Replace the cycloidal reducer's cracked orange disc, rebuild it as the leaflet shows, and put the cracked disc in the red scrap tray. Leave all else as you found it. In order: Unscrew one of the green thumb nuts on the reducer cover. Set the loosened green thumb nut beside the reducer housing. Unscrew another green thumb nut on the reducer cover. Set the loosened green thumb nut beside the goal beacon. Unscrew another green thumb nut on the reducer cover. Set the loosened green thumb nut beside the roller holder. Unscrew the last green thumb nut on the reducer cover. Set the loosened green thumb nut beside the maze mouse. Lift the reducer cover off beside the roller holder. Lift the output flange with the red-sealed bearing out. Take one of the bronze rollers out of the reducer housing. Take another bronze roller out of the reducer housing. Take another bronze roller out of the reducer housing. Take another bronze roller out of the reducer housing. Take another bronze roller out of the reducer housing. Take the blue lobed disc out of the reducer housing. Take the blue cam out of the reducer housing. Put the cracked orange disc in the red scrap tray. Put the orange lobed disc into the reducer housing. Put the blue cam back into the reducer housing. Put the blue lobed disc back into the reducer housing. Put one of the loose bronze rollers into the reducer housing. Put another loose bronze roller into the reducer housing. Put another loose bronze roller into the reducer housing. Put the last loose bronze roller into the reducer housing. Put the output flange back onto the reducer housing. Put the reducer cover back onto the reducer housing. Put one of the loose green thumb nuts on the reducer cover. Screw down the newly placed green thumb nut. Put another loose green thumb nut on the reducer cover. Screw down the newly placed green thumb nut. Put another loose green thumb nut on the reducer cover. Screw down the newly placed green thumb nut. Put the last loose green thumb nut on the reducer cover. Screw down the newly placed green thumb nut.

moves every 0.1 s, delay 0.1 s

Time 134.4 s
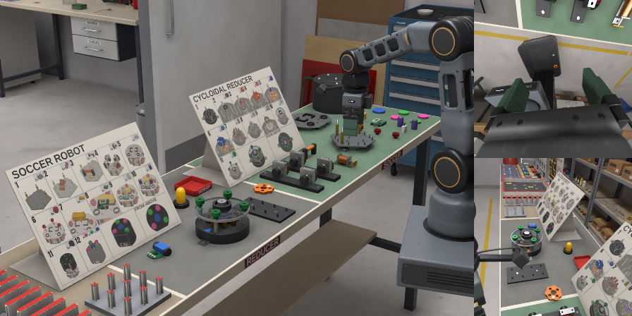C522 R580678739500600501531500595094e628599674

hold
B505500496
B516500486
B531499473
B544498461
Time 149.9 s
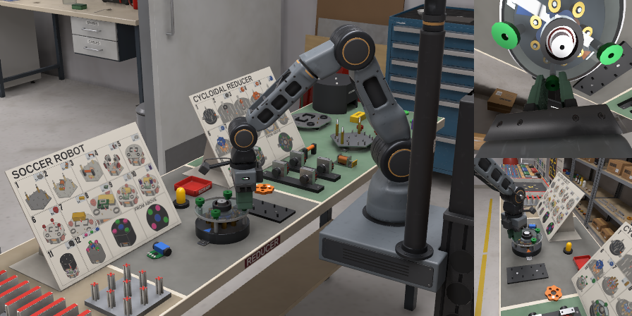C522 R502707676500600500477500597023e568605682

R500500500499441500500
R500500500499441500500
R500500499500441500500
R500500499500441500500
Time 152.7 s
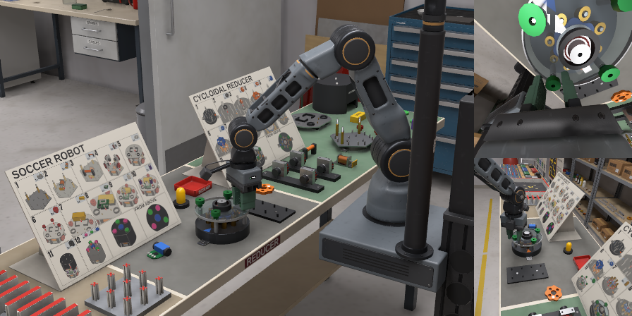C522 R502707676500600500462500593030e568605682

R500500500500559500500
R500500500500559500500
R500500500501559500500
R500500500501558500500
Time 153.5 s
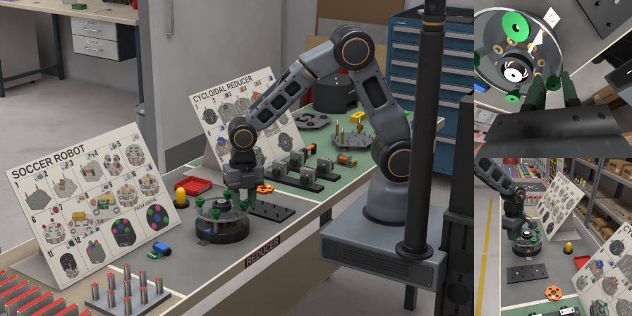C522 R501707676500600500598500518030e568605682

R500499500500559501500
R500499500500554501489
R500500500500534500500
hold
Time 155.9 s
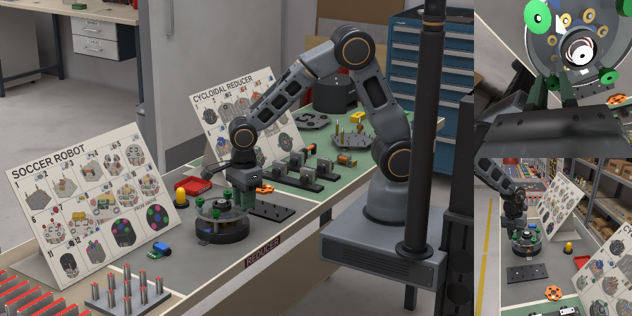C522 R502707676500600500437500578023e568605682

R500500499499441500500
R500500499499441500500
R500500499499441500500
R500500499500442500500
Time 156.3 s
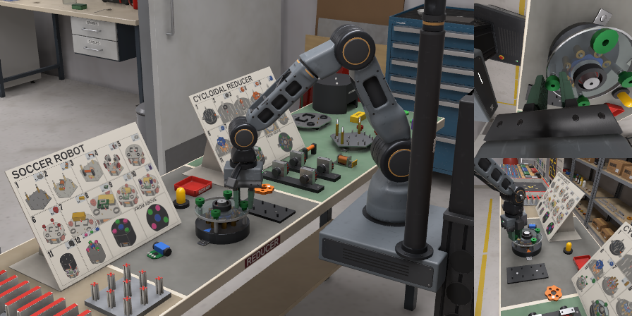C522 R502707676500600500400500500023e568604682

R500500499500441500500
R500500499499440499500
R500500499499441499500
R500500499499446500510
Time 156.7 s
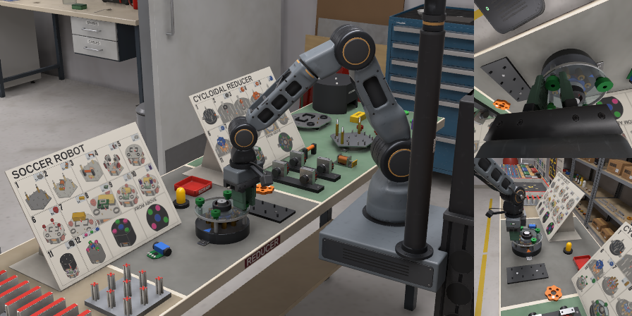C522 R502707676500600500438500422023e568605682

R500500499499466500507
R500500500500488500500
R500500500500498500500
hold
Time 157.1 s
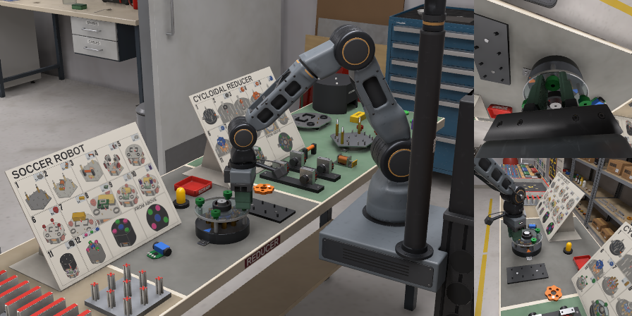C522 R501707676500600500485500401023e568605682

hold
hold
hold
R500500500500525500500
R500500500500550500500
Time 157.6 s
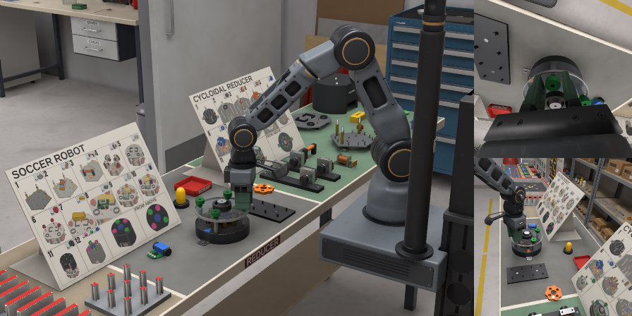C522 R501707676500600500481500402030e568605682

R500500500501558500500
R500500500501559500500
R500500500501559500500
R501499500500559500500
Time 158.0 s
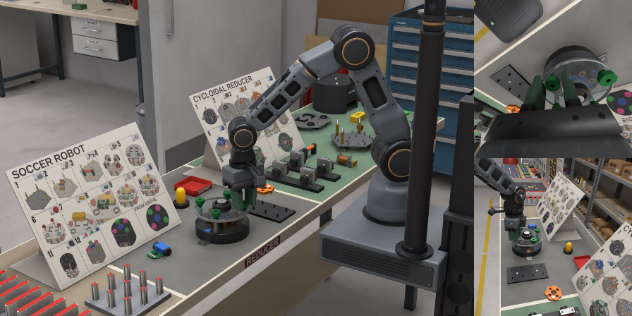C522 R501707676500600500412500452030e568605682

R500499500500559500500
R500500500501559500500
R500501500501558500500
R500500500501559500500
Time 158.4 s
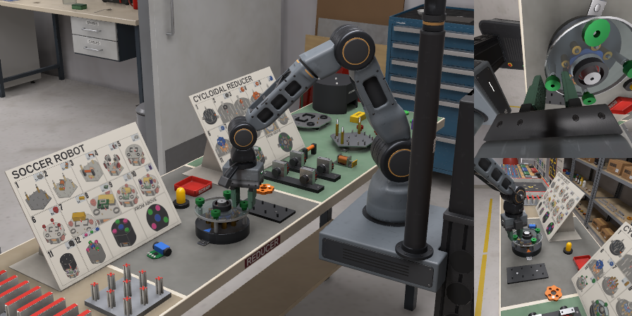C522 R502707676500600500408500539030e568605682

R500500500501559500500
R500500500500559500500
R500500500500559500500
R500499500501559500500
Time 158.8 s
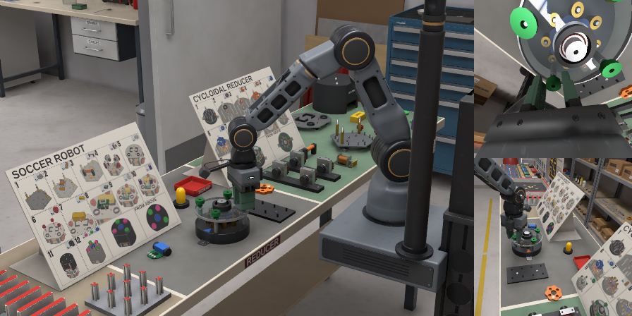C522 R502707676500600500472500596030e568605682

R500500500501559500500
R500500500501559500500
R500500500500559500500
R500500500500559501500
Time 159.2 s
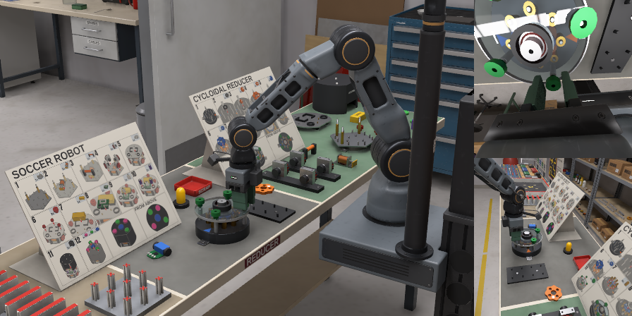C522 R502707676501600500557499582030e568605682

R500500500501560501500
R500500500501559500500
R500500500500559500500
R500500500500559500500
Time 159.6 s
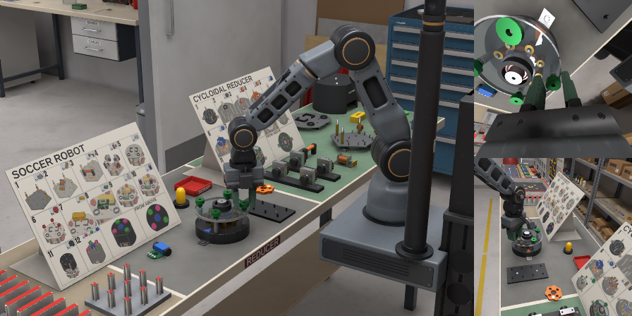C522 R501707676500600500600500507030e568605682

R501499500500559500500
R500500500501555500488
R500500501501534500500
R500500500
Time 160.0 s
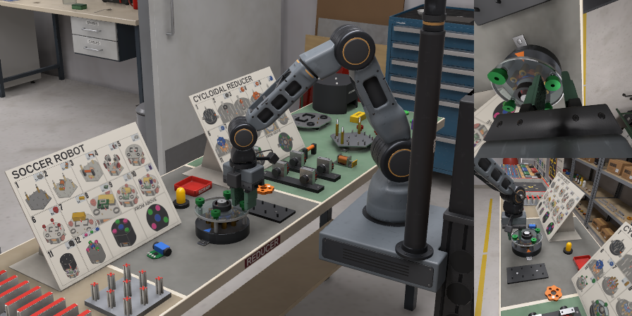C522 R502707676500600500573500431030e568605682

hold
R500500500500500500500
hold
R500500500500496500500
R500500500499475500500
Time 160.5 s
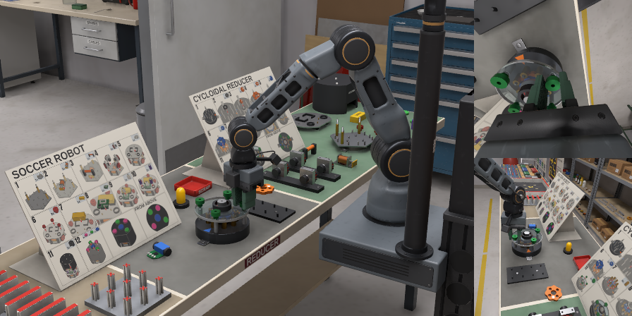C522 R502707676500600500570500428024e568605682

R500500500499453500500
R500500500499443500500
R500500500499442500500
R500500500499441500500
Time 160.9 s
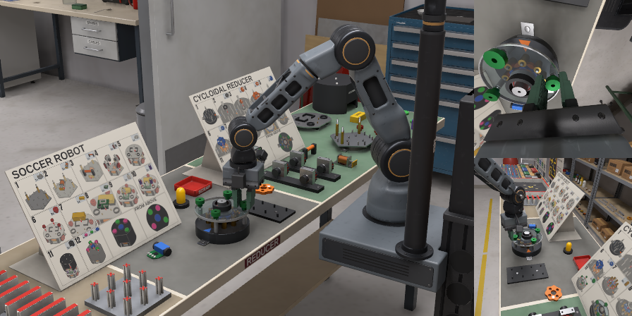C522 R502707676500600500598500479024e568605682

R500500500500440500500
R500500500500440500500
R500500500499441500500
R500500500499441500500
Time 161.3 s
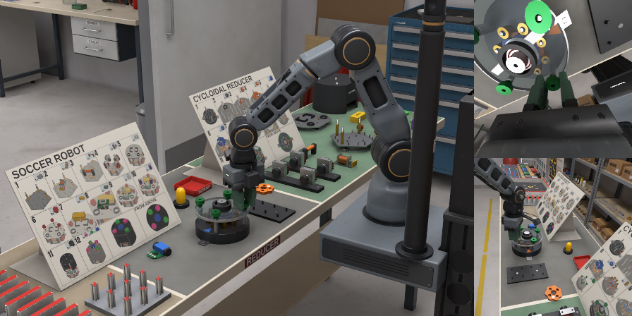C522 R502707676500600500577500563024e568604682

R500500500500440500500
R500500500500441500500
R500500500499442500500
R500500500499441500500
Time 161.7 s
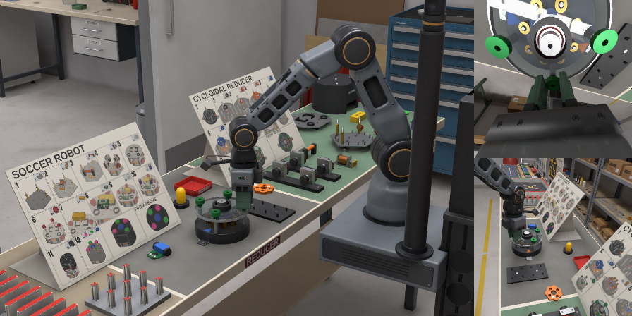C522 R502707676500600500499500600024e569604682

R500500500499440500500
R500500500500441499500
R500500499500441499500
R500500499499441500500
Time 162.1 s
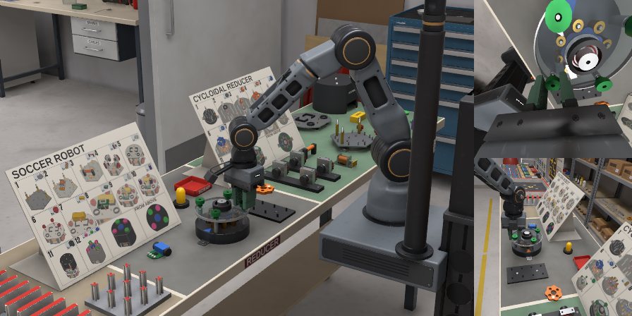C522 R502707676500600500422500562024e569604682

R500500499499440500500
R500500499499441500500
R500500499499441500500
R500500499500440499500
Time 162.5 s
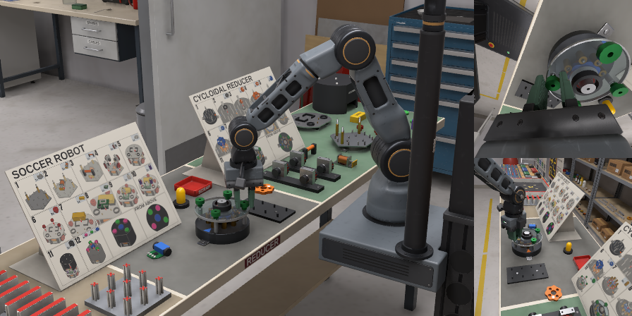C522 R502707676500600500402500479024e569604682

R500500499500441500500
R500500499499442500500
R500500499499445500510
R500500500499466500506
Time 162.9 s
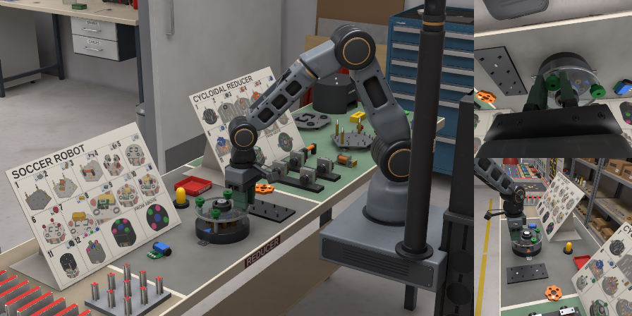C522 R502707676500600500456500410024e568604682

hold
R500500500500498500500
R500500500500504500500
R500500500500525500500
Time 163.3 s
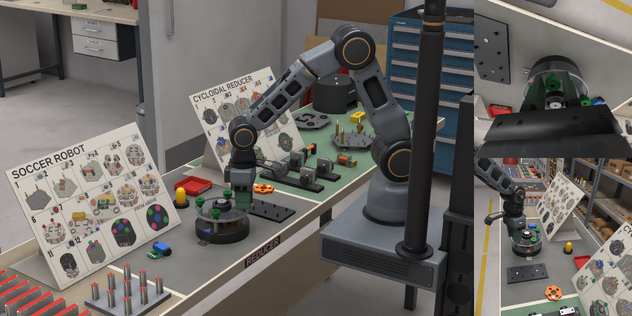C522 R502707676500600500486500401030e568604682

R500500501500547500500
R500499500500557500500
R500499500501559500500
R500500500501559500500
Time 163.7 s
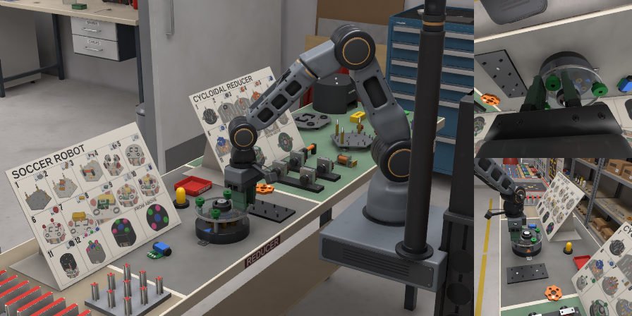C522 R502706676500600500433500426030e569604682

R500500500500560500500
R500500500500558500500
R500500500501559500500
R500500500501558500500
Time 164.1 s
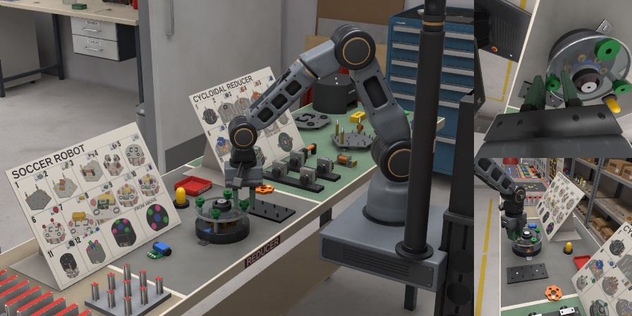C522 R501706676500600500400500506030e569604682

R500500500500558500500
R500500500500559500500
R500500500501559500500
R500500500501559500500
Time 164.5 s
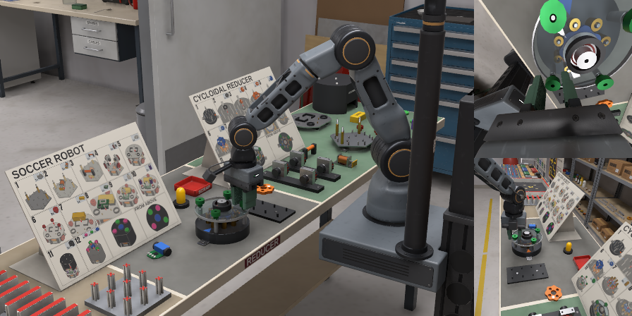C522 R501706676500600500442500581030e568604682

R500500500500560500500
R500500500500559500500
R500500500501559500500
R500500500501559500500
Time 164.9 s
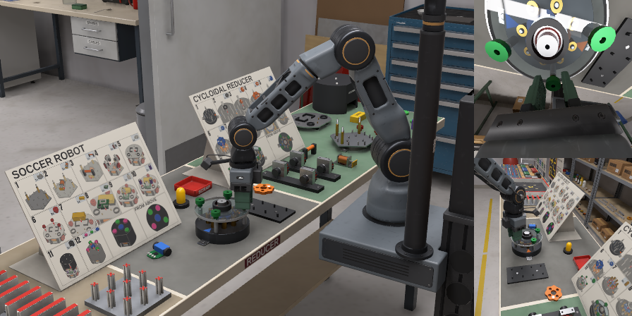C522 R501706676500600500527500596030e568605682

R500500500500558500500
R500500500500559501500
R501500500501560500500
R501499500501559500500
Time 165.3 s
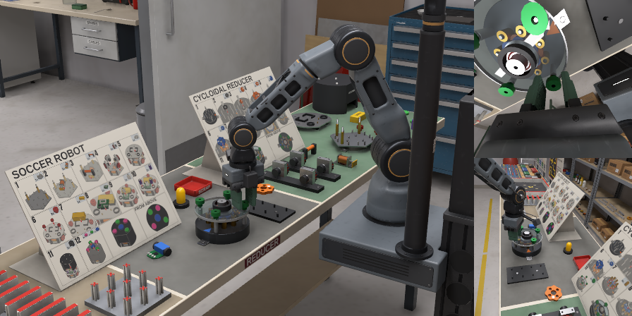C522 R501707676500600500592500539030e568605682

R500500500501558500500
R500500500500559500500
R500500500500555501488
R500500500500534501500
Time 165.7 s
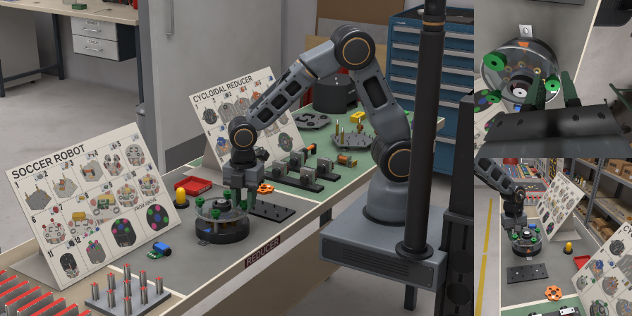C522 R502707676501600500588499453030e568605682

R500500500500512500500
hold
hold
hold
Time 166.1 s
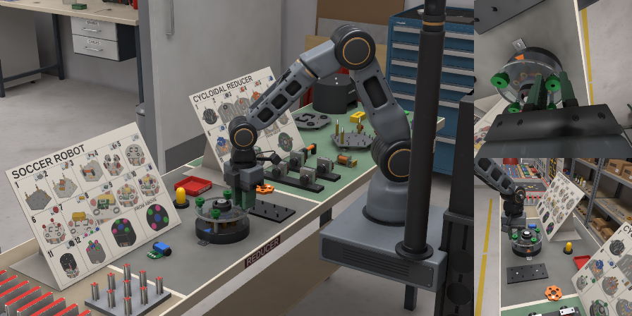C522 R502706676500600500569500428024e569604682

hold
hold
R500500500500475500500
R500500500500450500500
R500500500500441500500
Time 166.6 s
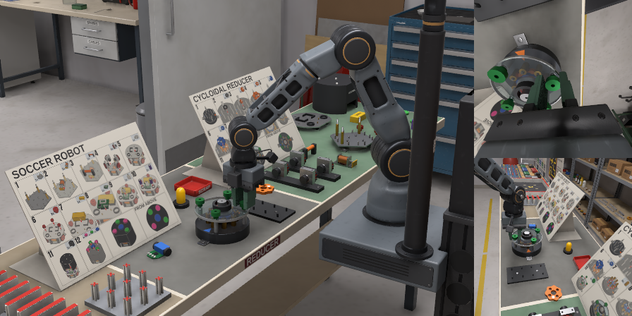C522 R502706676500600500585500448024e569604682

R500500500500441500500
R500500500499441500500
R500500500499441499500
R500500500500441500500
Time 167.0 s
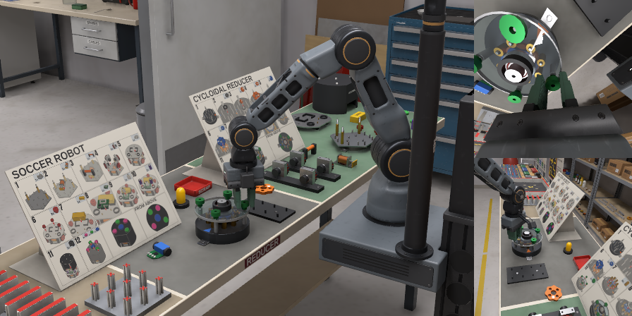C522 R502706676500600500594500533024e569604682

R500500500500440500500
R500500500500440500500
R500500500499441500500
R500500500499440499500
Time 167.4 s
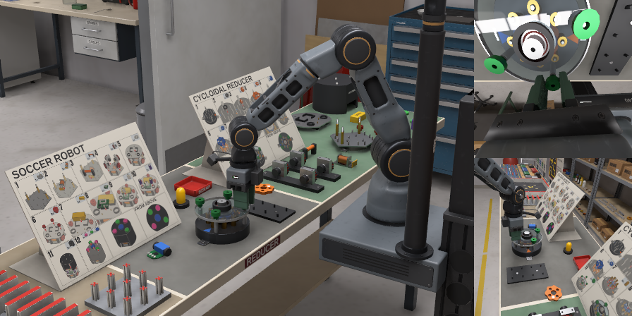C522 R502706676500600500532500595024e569604682

R500500500500441499500
R500500500499442500500
R500500500499441500500
R500500500499441500500
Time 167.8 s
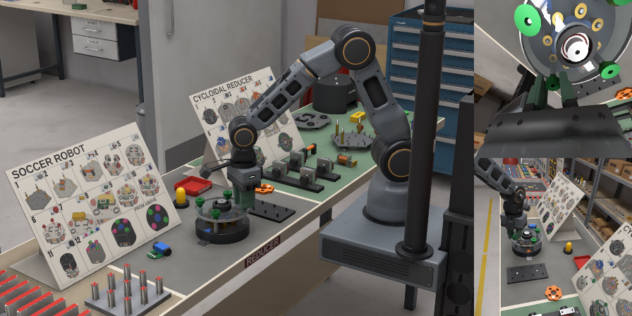C522 R502706676500600500447500585024e569604682

R500500499499441500500
R500500499499440500500
R500500499500441500500
R500500500500441500500
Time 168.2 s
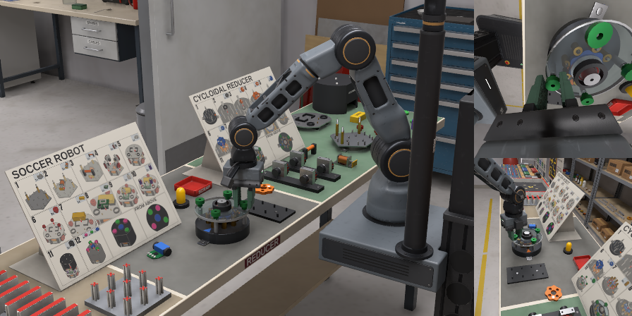C522 R502706676500600500401500511024e569604682

R500500500499441500500
R500500500499441499500
R500500500500441500500
R500500500499441500500
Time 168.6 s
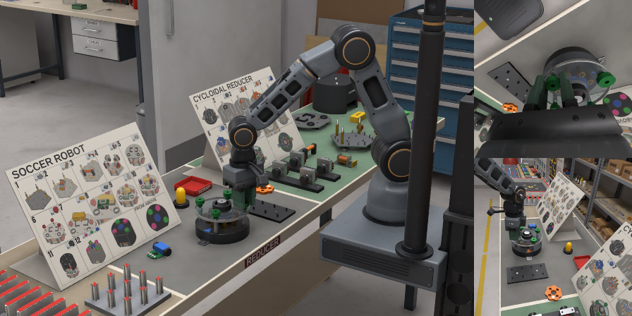C522 R502706676500600500429500430024e568604682

R500499500499445500500
R500499500500467500500
R500498500500488500500
hold
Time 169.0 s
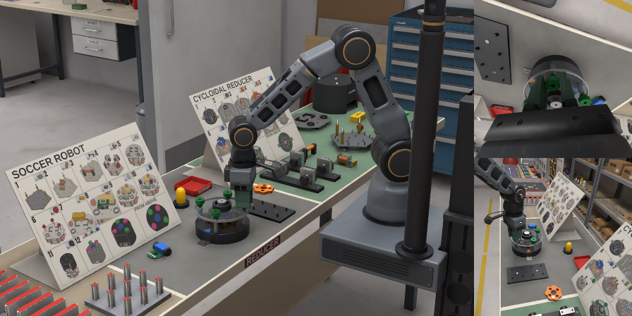C522 R502706676500600500485500401024e569604682

hold
hold
R500490500500501500500
R499480498500504500500
R494473493500518500500
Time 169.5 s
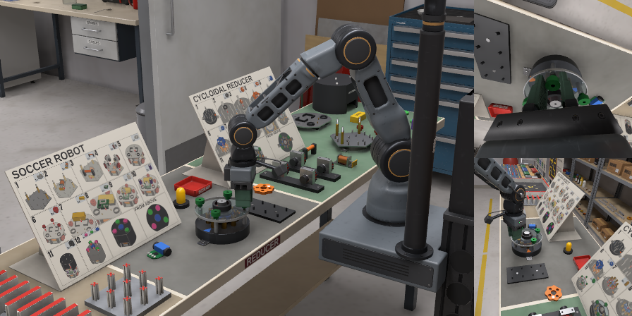C522 R501704676500600500485500401024e570604682

R487472487500533500500
R483480482501544500500
R481489479501550500500
R480498479500553500500
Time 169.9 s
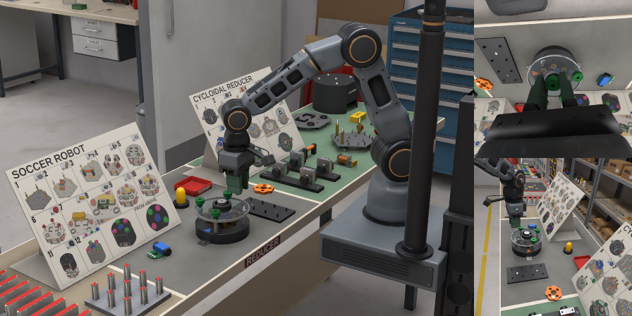C522 R497693671500600500444500417024e571603681

R480504480500552500500
R480510479500553500500
R480515478500554501500
R480523479501553501500
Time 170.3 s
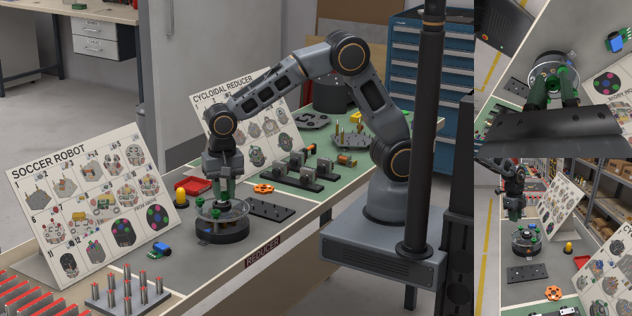C522 R488694661501600500402501482024e563608677

R481530480501551500500
R483540482500547500500
R486547484500540501500
R491544490500525501500
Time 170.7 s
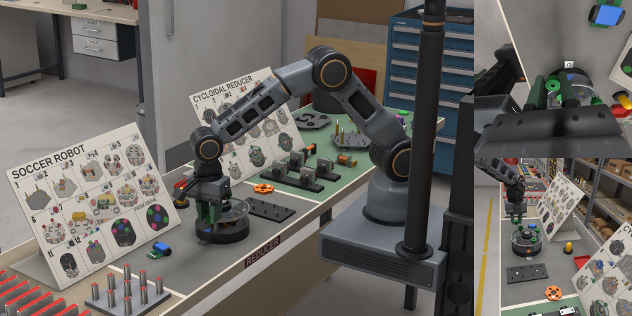C522 R480708652501600500417501556024e551617671

R495535496500512501500
R499523499
R500515500
R500507500
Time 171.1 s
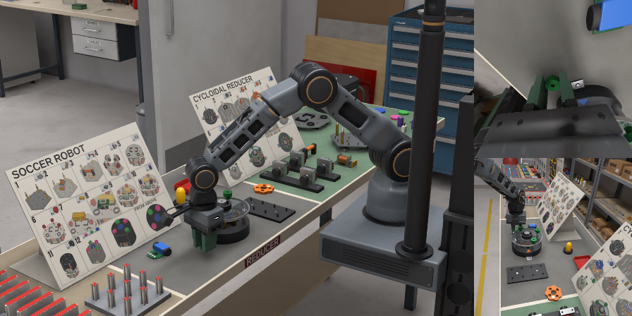C522 R477723650500600500433500574024e544624668

hold
hold
R500501501500500500510
R500501501500500500509
hold
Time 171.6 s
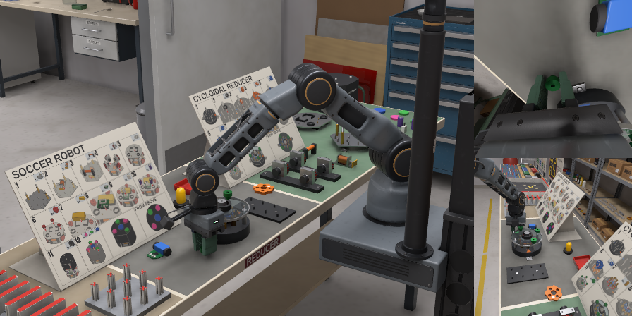C522 R477725649500600500433500574024e543625668

hold
R501500500
hold
R500494500
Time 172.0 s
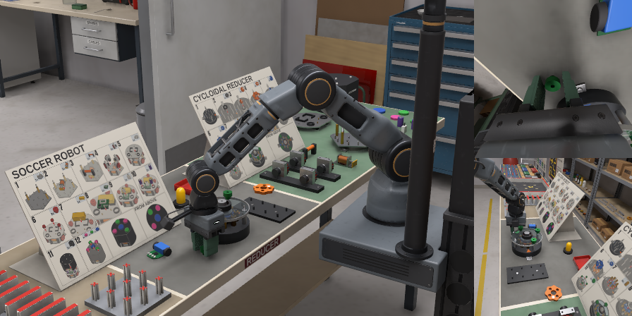C522 R477725650500600500433500574033e543625668

R500485500
R500476501500503500500
R499468502500508500500
R499462506500520500500
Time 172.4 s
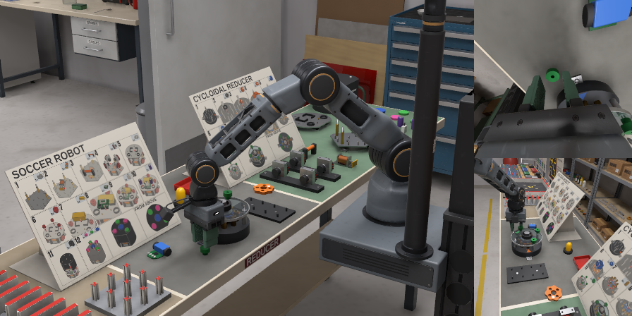C522 R477718650500600500435500576033e545622669

R498458512500537500500
R498462517500550500500
R498472518500554500500
R497480517500554499500
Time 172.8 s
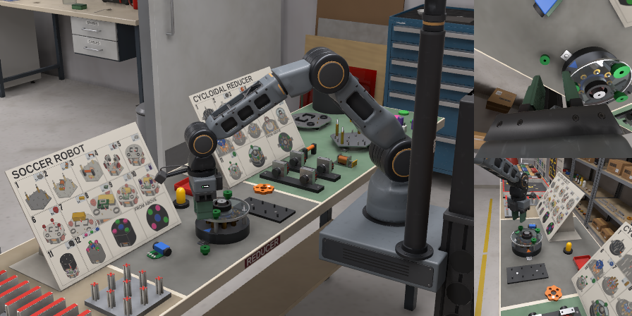C522 R476701655499600500489500599033e551616673

R497486517500554499500
R498490517501554500500
R498494518501555500500
R498497517501555500500
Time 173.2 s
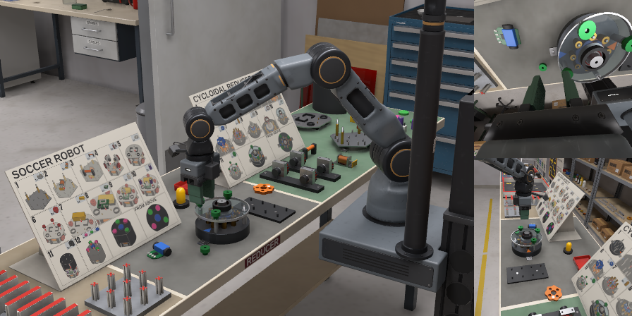C522 R475695663500600500565500576033e553614676

R497499517501554500500
R498500517500555500500
R498502518500555500500
R497503518501554500500
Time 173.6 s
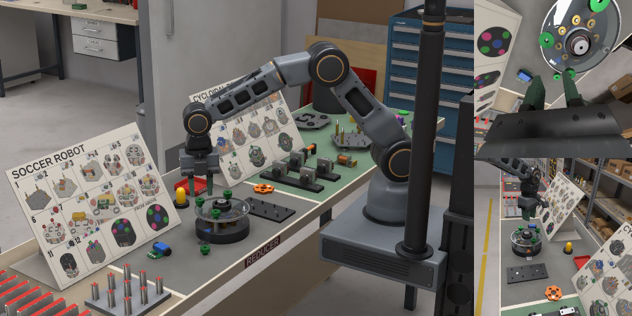C522 R474695671500600500600500502033e553614679

R497504517501554500500
R498506517501555501500
R498508518501555500500
R498511515500549500500
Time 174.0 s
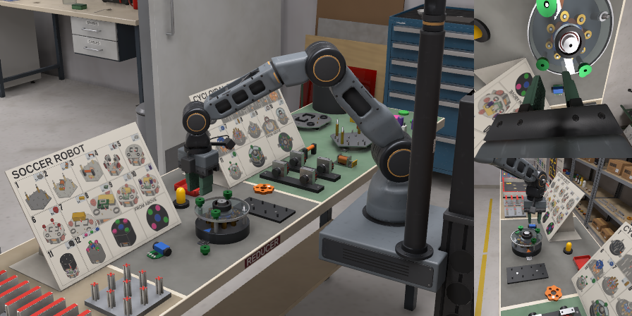C522 R473697678500600500570500428033e552615682

R498515513500540500500
R499514508501526500500
R500507503501512500500
R500501501
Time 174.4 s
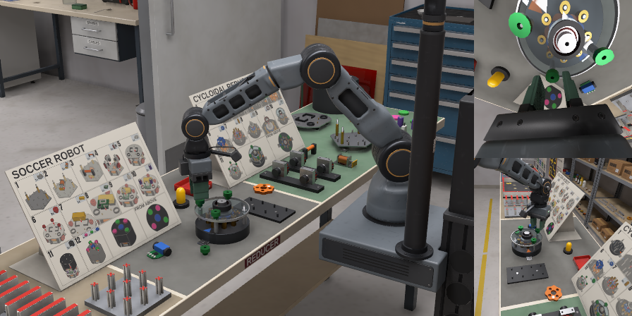C522 R472703683501600500525500403033e549617684

hold
hold
hold
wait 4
R500509500
